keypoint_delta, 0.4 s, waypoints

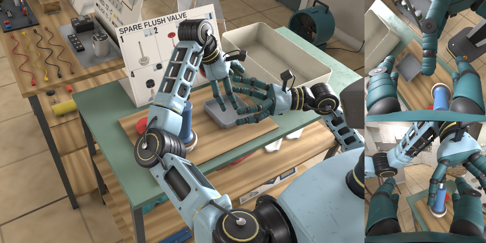R 169 589 669, -100 7 3, 3 0 100, 112, tips 19 -66 131, 19 66 131, -19 66 131, -19 -66 131. L 164 613 749, 54 84 8, -22 23 -95, 112, tips 19 66 131, 19 -66 131, -19 -66 131, -19 66 131. Base. Camera 1676, 2 71 70, 100 -3 0

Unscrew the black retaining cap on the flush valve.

R500500500500500500500500500i500500500m500500500 L425461509397508475352568488i500500500m500500500r500500500 B500500500
